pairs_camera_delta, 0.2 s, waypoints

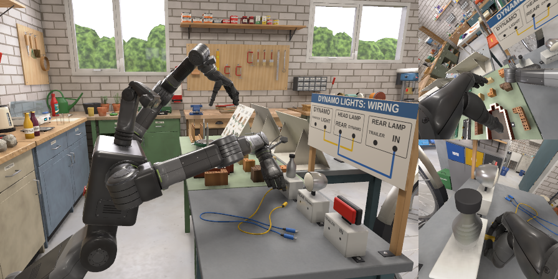R 296 203 1091, 38 90 19, -1 21 -98, 0, tips 13 36 105, 18 57 108, 6 45 63, -10 43 56, -22 42 51. L 63 -155 1153, 0 98 22, -94 7 -33, 96, tips 15 12 123, 21 -106 124, 4 -106 125, -13 -107 122, -28 -104 102. Base. Camera 468, 0 -98 -22

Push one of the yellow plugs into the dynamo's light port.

R: position x=+0 y=+1 z=+0 rotation rx=+0.1 ry=+0.0 rz=+0.2 grip=+2 thumb thumb_x=+1 thumb_y=-2 thumb_z=+0 index index_x=+0 index_y=+2 index_z=+0 middle middle_x=+0 middle_y=+0 middle_z=+0 ring ring_x=+0 ring_y=+0 ring_z=+0 little little_x=+0 little_y=+0 little_z=+1 | L: position x=+1 y=+0 z=+0 rotation rx=+0.1 ry=+0.0 rz=+0.0 | base forward=+0 left=+0 turn_left=+0.0
